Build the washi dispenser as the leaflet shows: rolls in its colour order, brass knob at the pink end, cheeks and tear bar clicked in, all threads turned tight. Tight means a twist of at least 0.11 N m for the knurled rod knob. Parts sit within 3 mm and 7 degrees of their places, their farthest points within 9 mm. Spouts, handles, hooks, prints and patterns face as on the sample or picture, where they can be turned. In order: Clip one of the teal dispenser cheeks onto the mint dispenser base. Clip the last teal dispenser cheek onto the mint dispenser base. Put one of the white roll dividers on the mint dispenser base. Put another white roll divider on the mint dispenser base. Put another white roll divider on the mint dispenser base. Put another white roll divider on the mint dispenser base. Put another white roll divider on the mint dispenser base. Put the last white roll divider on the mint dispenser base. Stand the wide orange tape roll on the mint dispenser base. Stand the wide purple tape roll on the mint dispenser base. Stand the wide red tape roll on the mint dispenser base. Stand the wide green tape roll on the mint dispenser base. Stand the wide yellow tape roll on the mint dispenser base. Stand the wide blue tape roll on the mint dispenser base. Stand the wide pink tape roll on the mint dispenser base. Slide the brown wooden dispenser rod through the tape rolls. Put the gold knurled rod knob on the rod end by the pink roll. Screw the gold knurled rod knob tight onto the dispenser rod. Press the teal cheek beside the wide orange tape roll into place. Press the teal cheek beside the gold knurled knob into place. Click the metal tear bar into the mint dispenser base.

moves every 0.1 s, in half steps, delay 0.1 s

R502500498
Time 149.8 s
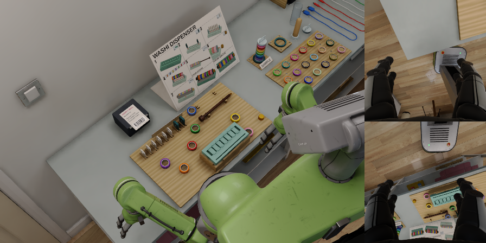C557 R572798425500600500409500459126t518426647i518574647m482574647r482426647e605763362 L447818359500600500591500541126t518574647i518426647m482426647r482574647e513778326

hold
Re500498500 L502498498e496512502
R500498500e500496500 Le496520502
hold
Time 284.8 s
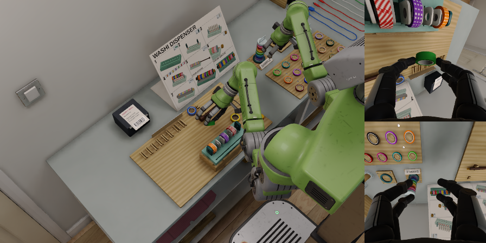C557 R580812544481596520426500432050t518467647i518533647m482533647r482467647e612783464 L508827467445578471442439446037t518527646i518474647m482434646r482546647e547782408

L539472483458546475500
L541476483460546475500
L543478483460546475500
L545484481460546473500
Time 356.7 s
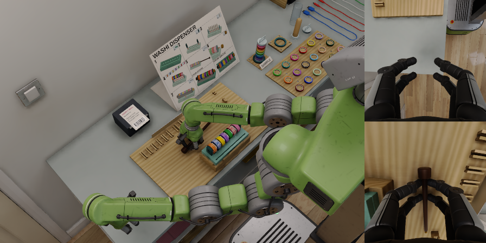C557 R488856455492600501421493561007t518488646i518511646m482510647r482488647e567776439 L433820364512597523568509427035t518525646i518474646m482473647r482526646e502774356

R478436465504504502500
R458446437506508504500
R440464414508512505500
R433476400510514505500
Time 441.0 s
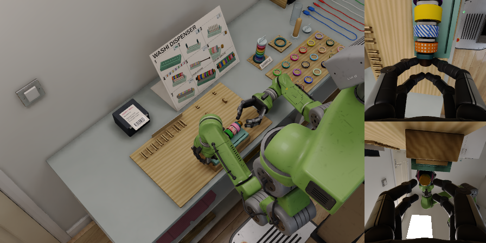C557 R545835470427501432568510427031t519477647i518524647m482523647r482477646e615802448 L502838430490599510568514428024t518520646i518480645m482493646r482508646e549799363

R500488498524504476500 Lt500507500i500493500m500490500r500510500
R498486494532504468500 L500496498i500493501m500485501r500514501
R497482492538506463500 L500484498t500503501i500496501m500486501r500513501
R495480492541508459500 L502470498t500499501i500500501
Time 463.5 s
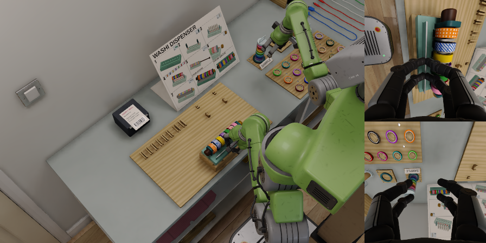C557 R579811544481596520427500432050t519467647i518533647m482533647r482466647e612781464 L531838443476593526436465568000t518505645i518495646m482495646r482505645e551791351

hold
L500484498t500502500i500504497m500503498r500499499
L500468498t500514502i500490500m500489501r500512501
L500448498t500527502i500473501m500473501r500526502
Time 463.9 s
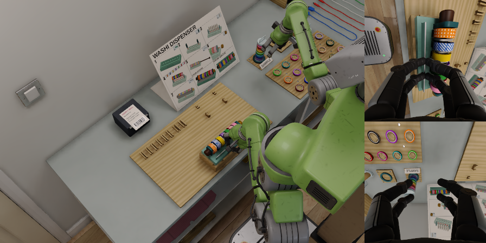C557 R579811545481596520427500432050t519467647i518533647m482533647r482466647e612781464 L531836443476593526436464568000t518507645i518495646m482494646r482507645e551790351

L498434500t500529501i500468501m500469501r500530501
L494428504
L490432507
L492448507
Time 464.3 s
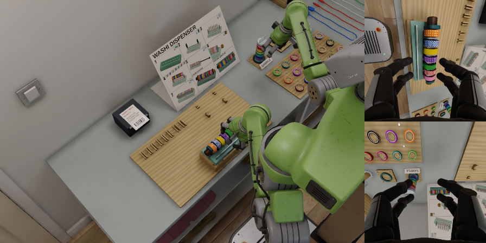C557 R579811544481596520427500432050t519467647i518533647m482533647r482466647e612781464 L530823444476593527436464568057t518537646i518464647m482464647r482536647e551787353

L494464504r500501500
L496482502
hold
hold
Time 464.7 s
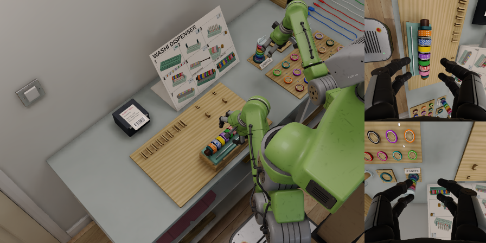C557 R579811545481596520427500432050t519467647i518533647m482533647r482466647e612781464 L529817445476593526436464568060t518538646i518462647m482462647r482538646e550785357

hold
hold
hold
hold
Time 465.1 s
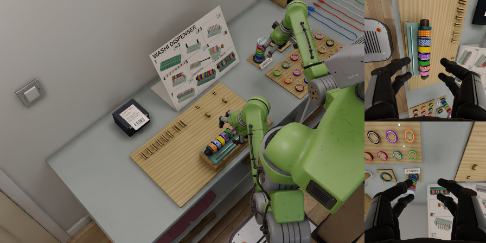C557 R579811544481596520427500432050t519467647i518533647m482533647r482466647e612781464 L529817445476593526436464568060t518538646i518462647m482462647r482538646e550785357

hold
hold
hold
hold
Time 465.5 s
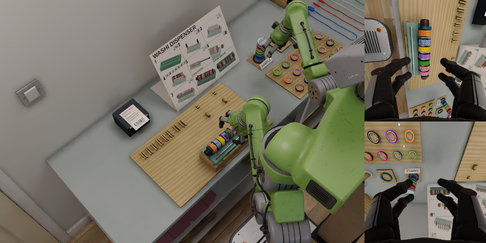C557 R579811545481596520427500432050t519467647i518533647m482533647r482466647e612781464 L529817445476593526436464568060t518538646i518462647m482462647r482538646e550785357

done
